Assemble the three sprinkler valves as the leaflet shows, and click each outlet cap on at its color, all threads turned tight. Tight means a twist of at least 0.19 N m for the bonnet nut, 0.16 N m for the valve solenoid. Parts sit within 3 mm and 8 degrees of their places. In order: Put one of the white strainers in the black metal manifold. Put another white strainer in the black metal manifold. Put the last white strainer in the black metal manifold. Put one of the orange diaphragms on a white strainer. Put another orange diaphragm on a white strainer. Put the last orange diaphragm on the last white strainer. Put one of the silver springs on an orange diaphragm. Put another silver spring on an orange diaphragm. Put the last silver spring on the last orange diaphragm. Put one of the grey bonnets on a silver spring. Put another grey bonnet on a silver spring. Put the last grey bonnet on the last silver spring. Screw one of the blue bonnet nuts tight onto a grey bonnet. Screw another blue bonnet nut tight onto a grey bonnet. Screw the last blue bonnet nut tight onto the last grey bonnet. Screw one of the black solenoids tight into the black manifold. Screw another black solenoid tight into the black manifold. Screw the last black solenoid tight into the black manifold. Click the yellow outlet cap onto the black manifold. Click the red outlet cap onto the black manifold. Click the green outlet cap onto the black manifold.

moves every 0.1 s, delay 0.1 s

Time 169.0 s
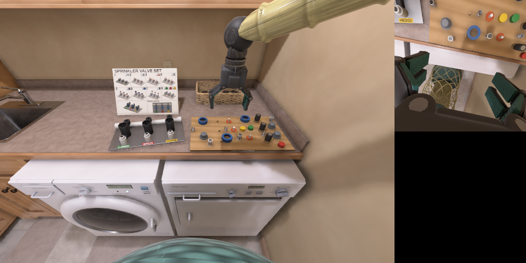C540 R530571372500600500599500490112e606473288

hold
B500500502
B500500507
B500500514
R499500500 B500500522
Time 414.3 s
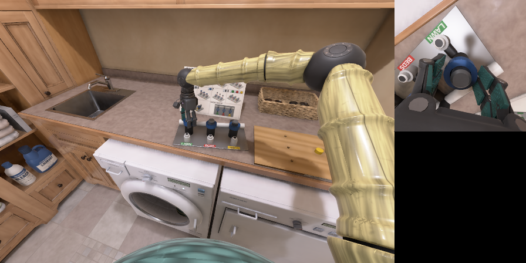C540 R489616411500600500456500590066e585528345

R499500500500500501460
R500500500500500500460
hold
R499499500500500500500
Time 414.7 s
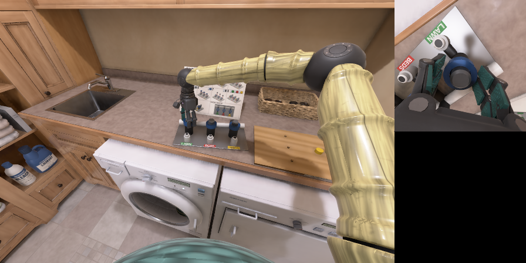C540 R489616411500600500456500590065e585528345

R499500500500500500460
R499500500500501500490
R499500500500509500490
R499500500500521500490e498495498
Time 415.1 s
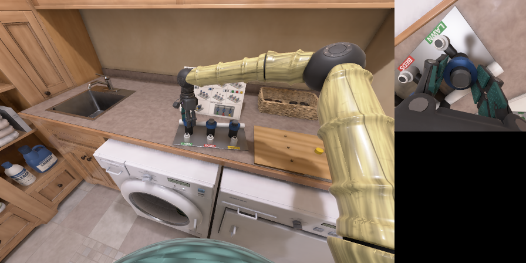C540 R489616411500600500461500592056e584527345

R499500500500535500500
R499500500500547500500e491484495
R499500500500554500500
R499500500500555500500e487480493
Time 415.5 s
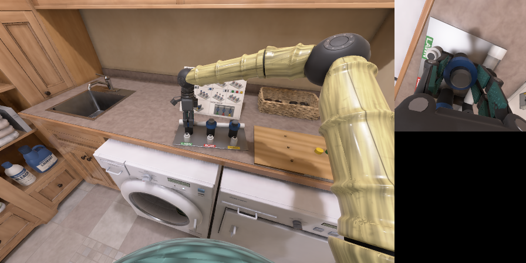C540 R489616411500600500524500597056e581521343

R499500501500555499500e486483494
R499500501499555499500
R499500501499555500500e482480492
R499500501500555500500
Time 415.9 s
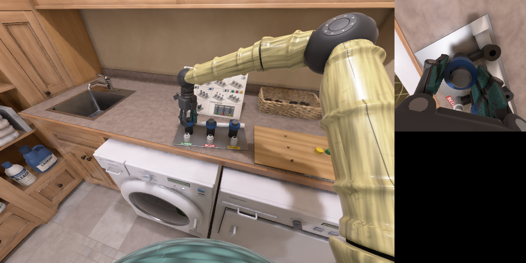C540 R489615410500600500582500557056e576515341

R499501501500555500500e480480491
R499501501500555500500
R500501501500555499500e477481490
R500501501499555499500
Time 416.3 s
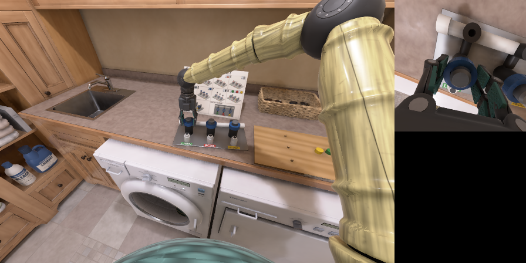C540 R489615411500600500595500469056e565504336

R500501501499555500500
R500501501500554499500e470482488
R501501501500555499500
R501501501499555499500e467485487
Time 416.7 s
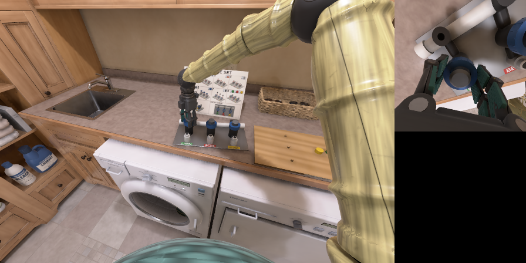C540 R489615411499600500551501414056e557498332

R501501501499554499500
R501501501499554499500e463489487
R501502500498555498500e463491488
R501502500498554499500
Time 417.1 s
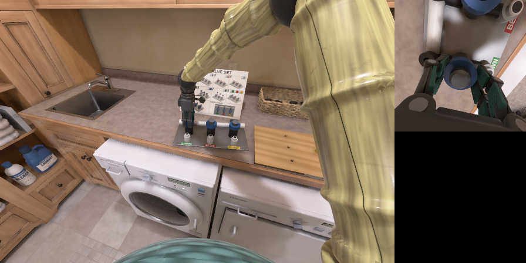C540 R489615411499600501462501408056e539490324

R501502500498544499500
R501502500498532499500e478500494
R500501500498518500500
hold
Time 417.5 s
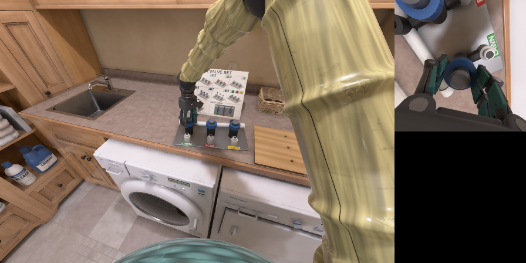C540 R489616411500600501423501436056e530489321

R500501500499501500500
hold
R500501500499500500510
hold
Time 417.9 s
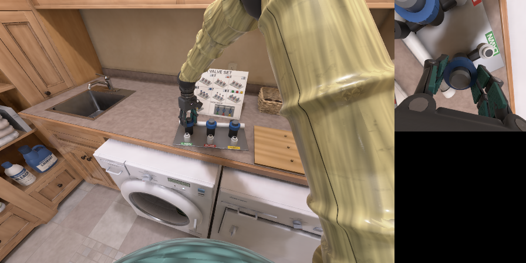C540 R489616411500600501421501439058e528489320

hold
hold
R500500500500499500500
R500500500500490500500
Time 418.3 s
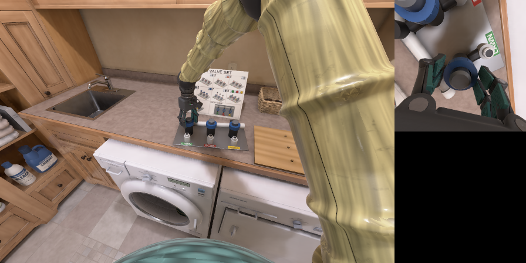C540 R489616411500600500421500438066e528489321

R500500500500479500500
R500499500500466501500e526504509
R500499499500454501500
R501500499500447501500e536509514
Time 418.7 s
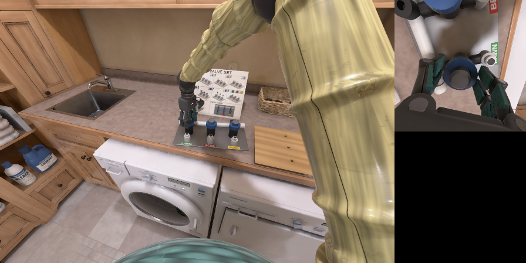C540 R489616411500600500451500413066e534490323

R500500500500446500500e536511515
R499500500500446500500
R499500500500446501500e533514514
R500500500500447501500e533516514
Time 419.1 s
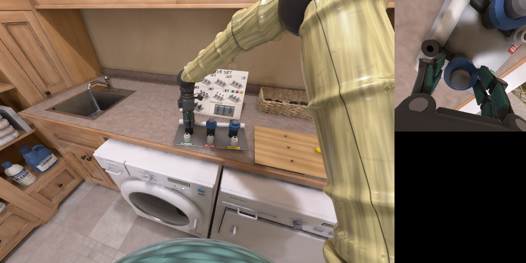C540 R489616411500600500540500408066e553496330

R501500500500447500500
R500500500500446500500e529519512
R499500499500446501500
R500500500500447501500e526520511
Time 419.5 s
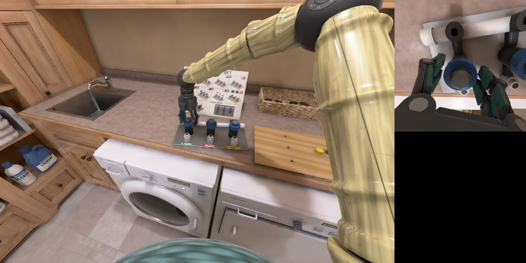C540 R489616411500600500590500456066e562502334

R500500500501447500500
R500500500501446500500e522521510
R499499499500446500500
R500500500500446500500e519522509
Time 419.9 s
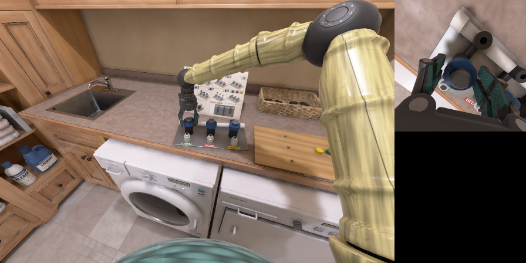C540 R489616411500600500590500544066e574512340

R500500500500447501500
R500501499500447500500e516521508
R500500500500446500500
R499500500500446500500e512521507
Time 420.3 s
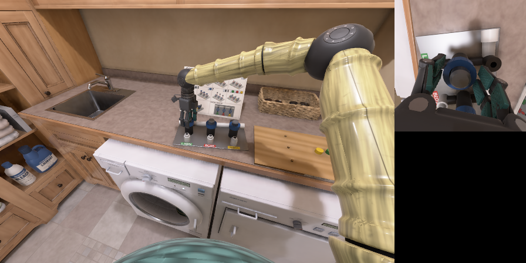C540 R489616410500600500539500592066e580519342

R500500500500447500500
R500501499500456500500
R499500500500469501500e506511503
R499499500500483500500
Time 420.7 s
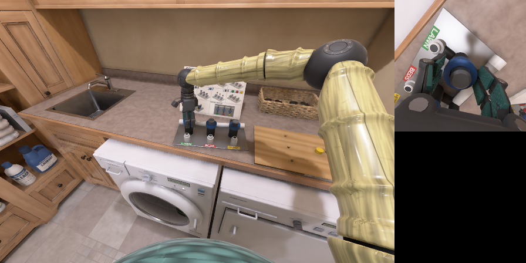C540 R489616411500600500470500595066e584526345

R501500500500494500500
hold
R500500499500500500460
R499500500500500500460
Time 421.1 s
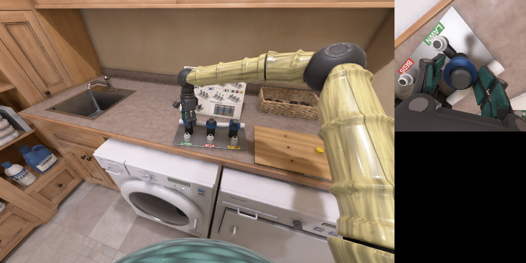C540 R489616411500600500461500592066e585528345

R499500500500500500460
hold
hold
R500500500500500500460
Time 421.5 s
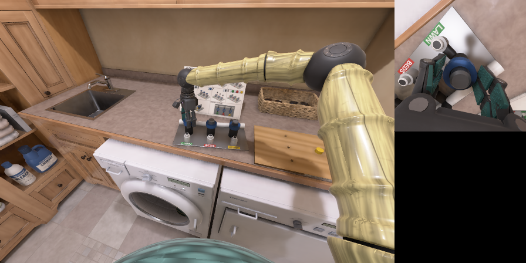C540 R489616411500600500460500592056e585528345

R500500500500500500490
R500500500500500500490
R500500500500501500490
R500500500500509500500
R500500500500521500500e497494499
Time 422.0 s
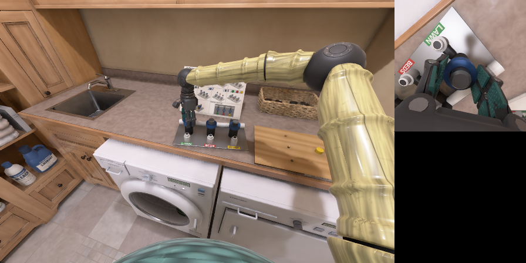C540 R489616411500600500465500594055e584527345

R500500500500535500500
R500500500500546499500e491485495
R500500500500552499500
R500500500500553499500e488482494
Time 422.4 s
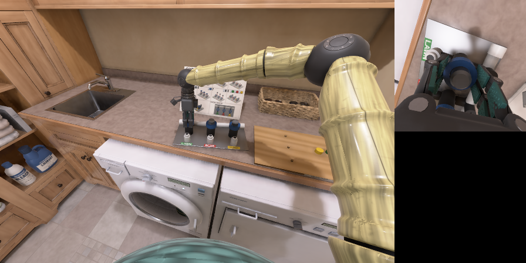C540 R489616411500600500518500598055e583523344

R500500500500553499500
R500500501499553499500e484481493
R500500501499553499500
R500501501499554499500e482481492
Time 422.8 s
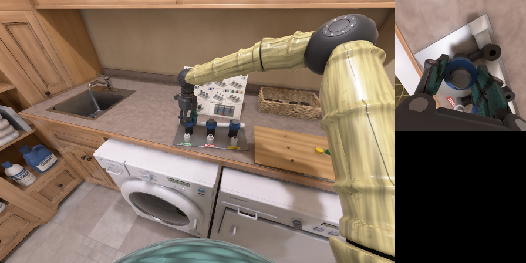C540 R489616411500600500583500556055e577515341

R500501501499554500500
R500501501500553500500e479481491
R500501501500553499500
R500501501500554499500e476482490
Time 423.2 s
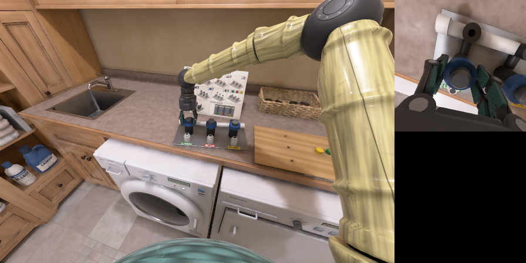C540 R489616411500600500595500469055e566504336

R500501501499553499500
R500501501499553499500
R500501501499553499500e468483488
R500501501499553499500e468485488
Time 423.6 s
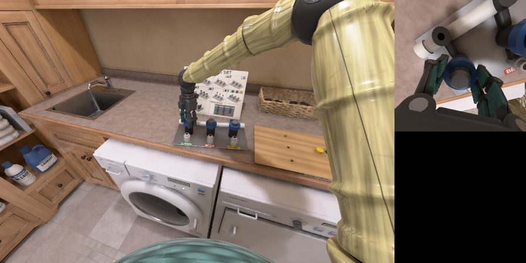C540 R489616411499600500544501410055e555497331

R500501501499554498500e466486488
R500501501499554498500
R500502501499553499500
R500502501498552499500e464494488
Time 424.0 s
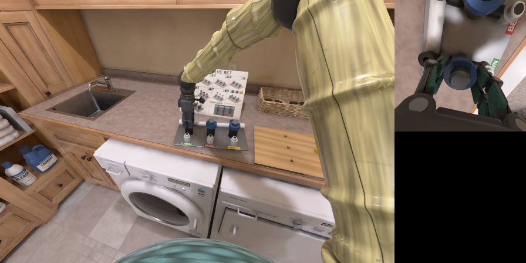C540 R489616411499600501475501403055e544492327

R500502501498543499500
R500502501498531499500
R500502501499518500500e490501498
hold
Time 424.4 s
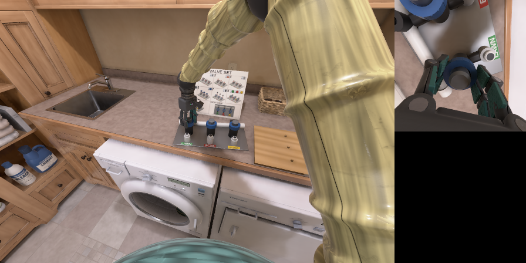C540 R489616411500600501425501434055e531489322

hold
hold
R500501501499499500511
hold
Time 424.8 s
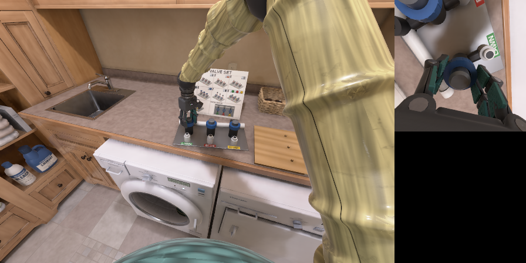C540 R489616411500600500424500435055e530489322

hold
hold
R499500499500496500500
R500500499500487500500
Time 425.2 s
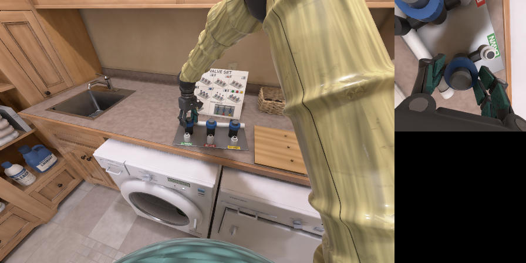C540 R489616411500600500426500433066e531490322

R500500500500474501500
R500500500500461501500e528505511
R500500499500453500500
R500500500500450500500e533509513
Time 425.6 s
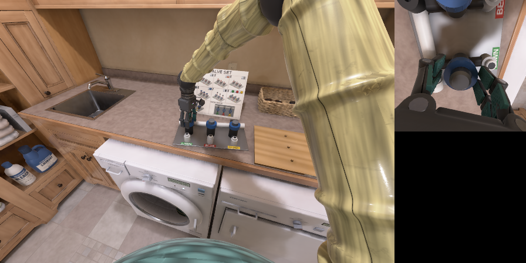C540 R489616411500600500471500404066e540492326

R499500500500450501500
R500500500500450501500e533513513
R501500499500450500500
R500499500501450500500e529516511
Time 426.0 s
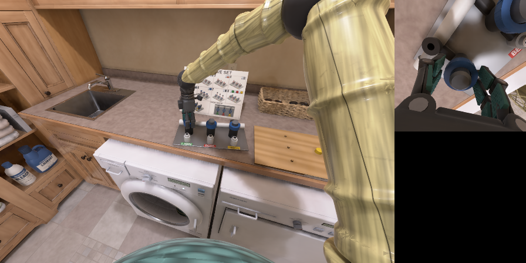C540 R489617411500600500536500407066e551496330

R499500500500450501500
R500500500500450501500
R501500500500451500500e524518511
R500500499500451500500
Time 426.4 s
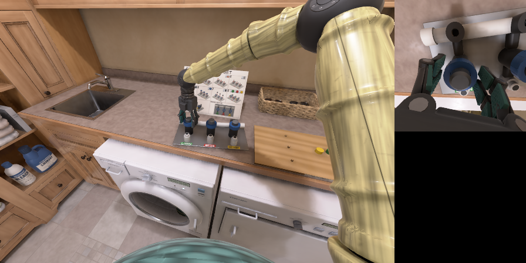C540 R489616411500600500594500465066e566504336

R499500500500450500500e522519510
R499500500500450500500
R500500500500450500500e519520509
R500500499500450501500
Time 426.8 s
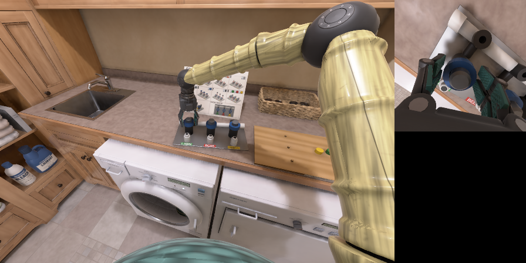C540 R489616411500600500595500530066e572511339

R500500499500450501500
R500500500500450500500e514519507
R499500500501450500500
R500501500500450500500e512519506
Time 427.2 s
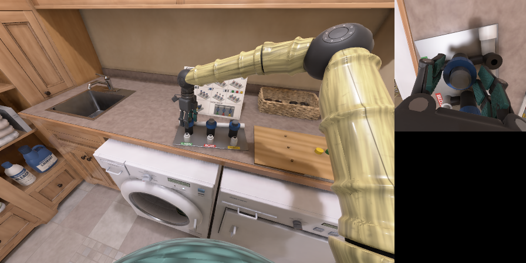C540 R489616411500600500548500587066e579519342

R500500500500454500500
R500500500500465500500
R499499499500477500500e506508502
R499500499500489500500
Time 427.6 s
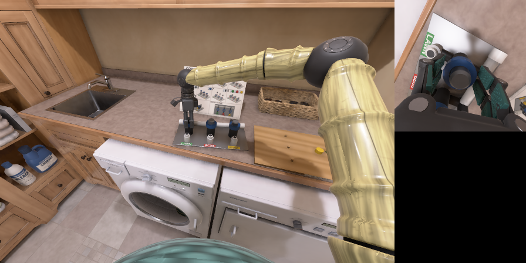C540 R489616411500600500490500600066e583525344

hold
hold
R500500500500501500460
R500500500500500500460
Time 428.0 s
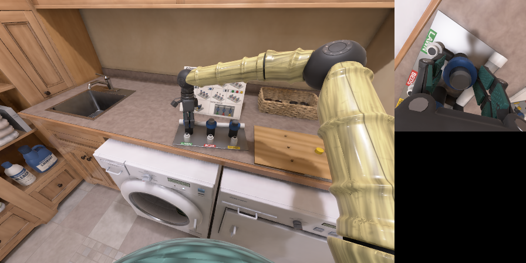C540 R489616411500600500484500599066e584527345

R500500500500500500460
R500500500500500500490
R500500500500504500490
R500500500500514500490
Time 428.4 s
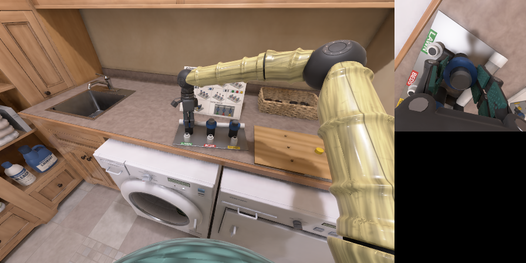C540 R489616410500600500487500599055e584526345

R500500500500526500500e496491497
R500500500500539500500
R500500500500547500500e491485495
R500500500500550500500
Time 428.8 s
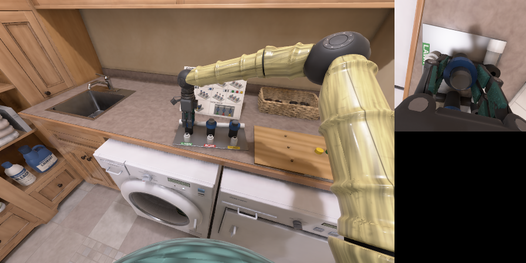C540 R489617410500600500530500595055e582523344

R500500500500550500500e487483494
R500500501500550499500
R500500501499550499500e484483494
R500500501499550500500
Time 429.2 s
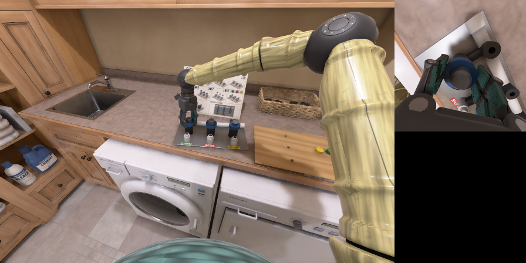C540 R489616411500600500587500549055e576515341

R500501501500550500500e482481492
R500501501500551499500
R500501501500551499500e479482491
R500501501500550499500
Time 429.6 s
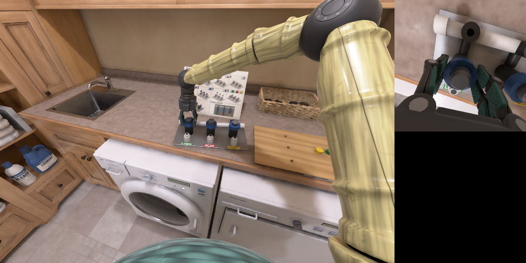C540 R489617411499600500594501466055e567505337

R500501501500550499500
R500501501499550499500e474484489
R500501501499550499500
R500501501499550499500e471486489
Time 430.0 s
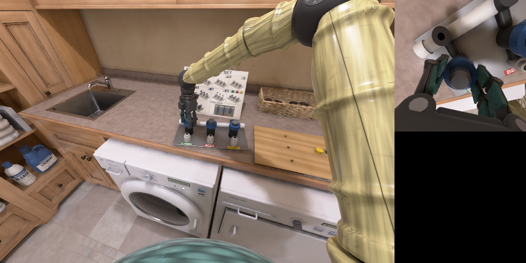C540 R489617411499600500553501415055e559499333

R500501500499550499500
R500501500499550499500e468488489
R500502500498551499500
R500502500498551499500e465493489
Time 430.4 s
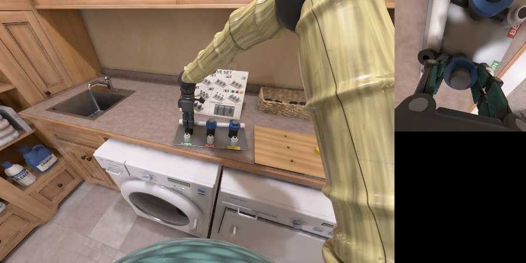C540 R489617411499600501472501404056e543492326

R500502500498547499500
R500501500500537499500
R500501501500526499500e482498494
R500500500500513500500
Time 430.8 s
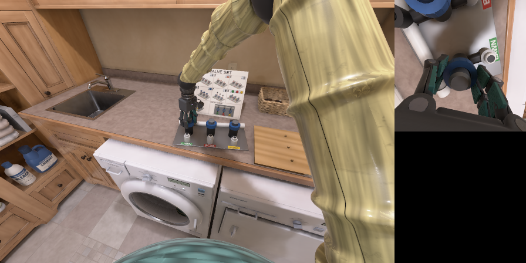C540 R489617411500600500427500431056e532490323

hold
hold
R500501500500502500511
hold
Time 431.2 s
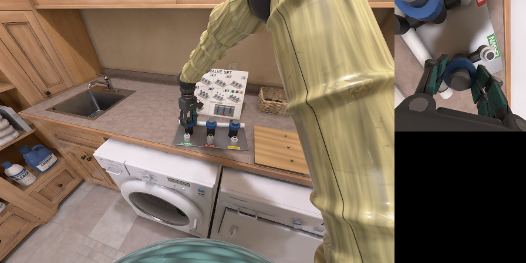C540 R489617411500600500426500433055e532490322

hold
hold
R500497500
R500490500
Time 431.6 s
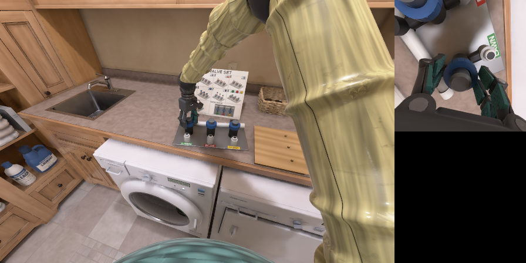C540 R489617411500600500425500434066e532490322

R500482500
R499474500
R502470499500498500500e508488490
R509470497500492500500e517487491
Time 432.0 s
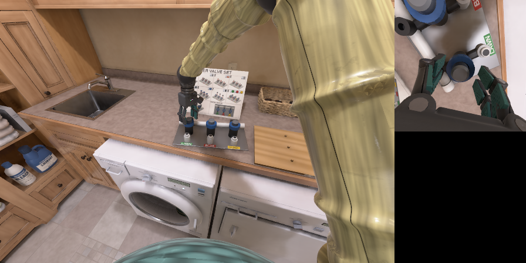C540 R489608411500600500425500434066e532487320

R520474495500483500477e528486491
R533479491500472500500e543487493
R542484488500464500500e555489493
R546488487500461500500e560492493
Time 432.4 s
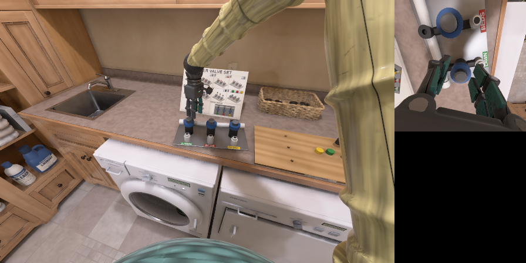C540 R502597407500600501456500410043e551479315

R547491486500460500500e562496494
R546492486499460500500e562500493
R546493487499460500500e561503492
R546494487500460500500e561507490
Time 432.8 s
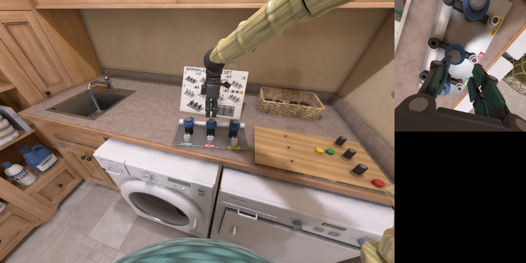C540 R520594402500600500507500400043e571478312

R547495487500460500500e561509488
R547495486500460499500e560512487
R546496487500460499500e558515486
R545497487500459500500e556518485
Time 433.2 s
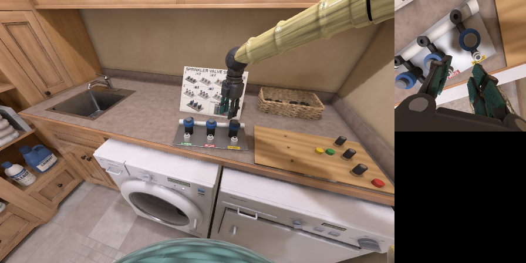C540 R542592395500600501569501427043e604484305

R545498487499459500500e554520484
R546498487499460499500e552521482
R546499487500461499500e549523481
R543500487500462500500e545523480
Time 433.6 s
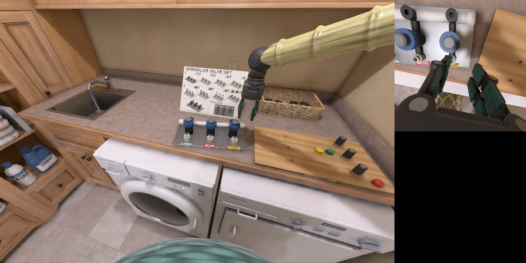C540 R560591390500600500596500472043e622491299

R539502488500464500500e540523481
R535504490500469499500e533521484
R528507492499475499500
R520511494499481500500
